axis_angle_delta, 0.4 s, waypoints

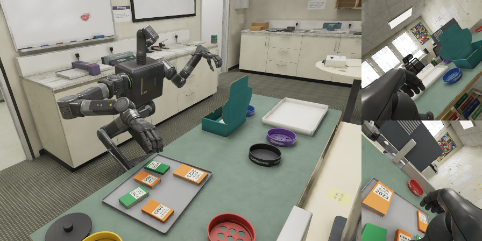R 600 -466 128, 40 -19 -90, 91 -5 42, 72, tips 15 4 124, 21 90 125, 4 90 125, -13 91 121, -27 90 109. L 271 534 206, 54 -20 -82, -77 28 -57, 45, tips 15 -17 124, 21 -77 125, 4 -77 125, -12 -78 122, -28 -80 109. Base. Camera 1223 -1036 654, -58 69 -43, 78 63 -3

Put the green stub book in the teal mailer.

right position: 0.9 -13.4 -1.5; rotation: 0.21 0.97 -0.12 10.7; gripper: 7.1; thumb: 0.0 0.0 0.0; index: 0.0 0.0 0.0; middle: 0.0 0.0 0.0; ring: 0.0 0.1 0.0; little: 0.0 0.3 -0.1
left position: 0.0 -0.1 0.0; rotation: -0.06 0.99 0.10 0.2; gripper: 4.5; thumb: 0.0 0.0 0.0; middle: 0.0 0.0 0.1; ring: 0.0 0.0 0.0; little: 0.0 0.0 0.0
base: 0.0 0.0 0.0
